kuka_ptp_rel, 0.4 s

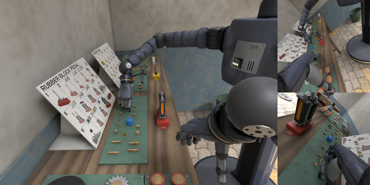R joints 87 54 -105 87 119 -46 -53, 558 -236 9, 0 -1 -100, 34 94 -1, 15, tips 17 25 107, 17 68 108, 7 43 74, -10 40 66, -21 39 59. L joints 53 48 -30 92 99 -103 -59, 496 265 140, 1 0 -100, 11 99 0, 96, tips 15 12 123, 21 -106 124, 4 -106 125, -13 -107 122, -28 -104 102. Torso joints 637. Base. Camera 708 494 447, -24 -87 -42, -95 30 -7

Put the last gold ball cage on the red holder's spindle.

R: PTP_REL {A1 -0.68, A2 -0.28, A3 -0.16, A4 -0.56, A5 0.27, A6 0.55, A7 -0.74}
R: GRIP(15.7)
L: PTP_REL {A1 0.15, A2 -0.05, A3 -0.02, A4 -0.01, A5 0.03, A6 -0.09, A7 0.12}
SET_torso({t1 -1.0})
